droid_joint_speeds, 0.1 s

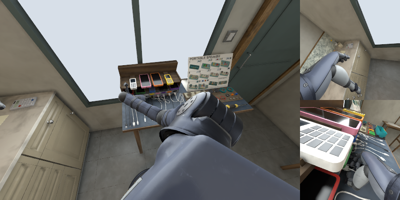R joints 22 20 -12 71 -20 -104 140, 506 -465 13, 27 -31 -91, -69 -73 4, 9, tips 18 30 107, 18 65 108, 6 44 74, -10 40 64, -21 39 58. L joints 84 15 -50 88 46 -108 51, 608 60 454, 0 0 -100, -100 0 0, 96, tips 15 12 123, 21 -106 124, 4 -106 125, -13 -107 122, -28 -104 102. Torso joints 843. Base. Head -53 50. Camera 97 -61 690, 39 -51 -76, -79 -61 0

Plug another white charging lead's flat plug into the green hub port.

[-0.11, -0.01, 0.00, 0.24, -0.02, -0.15, -0.02, 0.91, -0.002, 0.009, -0.004, 0.004, -0.015, -0.001, 0.000, 0.000, 0.000, 0.000, 0.000, 0.000, 0.000, 0.000, 0.000, 0.00, 0.00, 0.00, 0.00, 0.00, 0.00, 0.00, 0.00, 0.000, 0.000, 0.000, 0.000, 0.000, 0.000, 0.000, 0.000, 0.000, 0.000, 0.000, 0.000, 0.000, 0.000, 0.000, 0.000, 0.000, 0.000, 0.00, 0.00, 0.00]
